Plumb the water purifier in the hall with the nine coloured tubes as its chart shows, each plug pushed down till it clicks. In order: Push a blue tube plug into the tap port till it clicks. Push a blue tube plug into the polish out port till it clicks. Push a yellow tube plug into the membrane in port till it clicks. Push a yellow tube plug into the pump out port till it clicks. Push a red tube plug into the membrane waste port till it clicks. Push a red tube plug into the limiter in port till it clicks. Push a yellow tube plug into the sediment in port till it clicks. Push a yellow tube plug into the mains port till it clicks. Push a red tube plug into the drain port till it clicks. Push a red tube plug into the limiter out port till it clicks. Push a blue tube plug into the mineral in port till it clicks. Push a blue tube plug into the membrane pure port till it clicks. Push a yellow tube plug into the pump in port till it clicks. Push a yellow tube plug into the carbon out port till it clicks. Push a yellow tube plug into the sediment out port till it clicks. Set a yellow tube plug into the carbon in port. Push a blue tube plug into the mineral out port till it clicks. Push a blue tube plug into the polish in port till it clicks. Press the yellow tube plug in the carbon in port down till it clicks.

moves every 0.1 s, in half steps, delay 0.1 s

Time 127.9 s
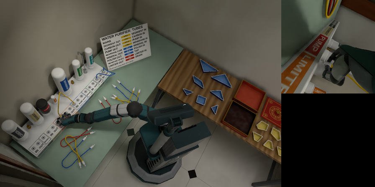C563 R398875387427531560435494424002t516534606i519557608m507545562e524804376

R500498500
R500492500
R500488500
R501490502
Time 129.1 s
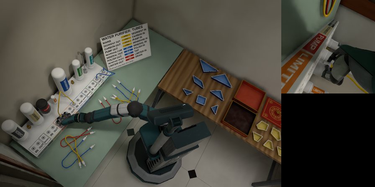C563 R398874387427531561435494424002t517534606i519557608m507545562e525803376

R501506498
hold
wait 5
R501500502
R501502504
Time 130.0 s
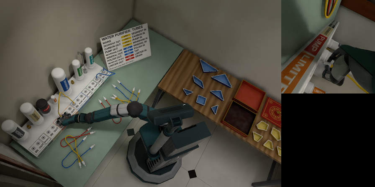C563 R398875387427531560435494424002t517534606i519557608m507545562e525803376

R501504502
R501506502
R500506500
R500508500
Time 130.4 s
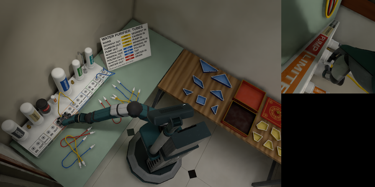C563 R398875387427531561435494424002t517534606i519557608m507545562e525803376

R500512500
hold
R501512502
hold
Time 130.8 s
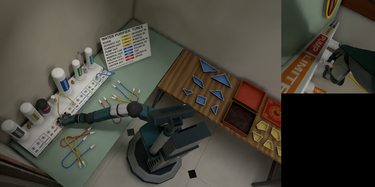C563 R398875387427531561435494424002t516534606i519557608m507545562e524804376

hold
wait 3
R501508502495502491500
R501506502489504482500
R501506502486504479500
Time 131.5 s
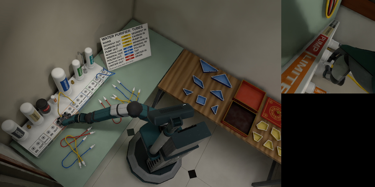C563 R398875387428533560434494425002t516534606i519557608m507545562e525803376

R502506499483506478500
R502506499481506478500
R502506499482508480500
R500506500482508480500
